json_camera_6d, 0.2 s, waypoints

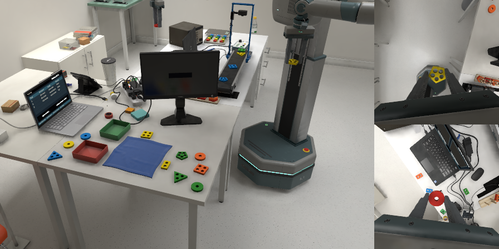R -201 -688 2256, 0 84 54, 52 47 -72, 50. L 520 -312 1608, 0 84 54, -100 0 0, 53. Base. Camera 970, 0 -84 -54
{"right": {"position": [-0.201, -0.688, 2.256], "rotation": [0.856, -0.279, 0.435, 0.516, 0.467, -0.718], "gripper": 0.050}, "left": {"position": [0.520, -0.312, 1.608], "rotation": [0.004, 0.545, -0.839, -1.000, 0.000, -0.004], "gripper": 0.053}, "base": [0.000, 0.000, 0.000]}

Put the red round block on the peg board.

{"right": {"position": [-0.201, -0.687, 2.255], "rotation": [0.856, -0.280, 0.434, 0.517, 0.468, -0.717], "gripper": 0.040}, "left": {"position": [0.520, -0.311, 1.607], "rotation": [0.003, 0.546, -0.838, -1.000, 0.001, -0.004], "gripper": 0.043}, "base": [-0.001, -0.004, -0.001]}
